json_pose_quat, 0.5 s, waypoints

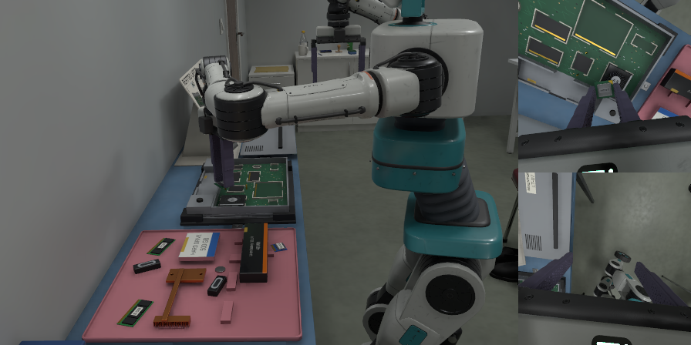R 299 -379 219, 0 0 -100, -96 -29 0, 128. L 473 144 77, -1 0 -100, -78 63 1, 37. Base. Camera 19 1152 503, 32 -88 -35, -94 -32 -4
{"right": {"position": [0.299, -0.379, 0.219], "rotation": [0.000, 0.802, -0.597, -0.001], "gripper": 0.128}, "left": {"position": [0.473, 0.144, 0.077], "rotation": [0.003, 0.432, -0.902, -0.003], "gripper": 0.037}, "base": [0.000, 0.000, 0.000]}

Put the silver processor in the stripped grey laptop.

{"left": {"position": [0.470, 0.082, 0.068], "rotation": [0.002, 0.174, -0.985, -0.001], "gripper": 0.033}}
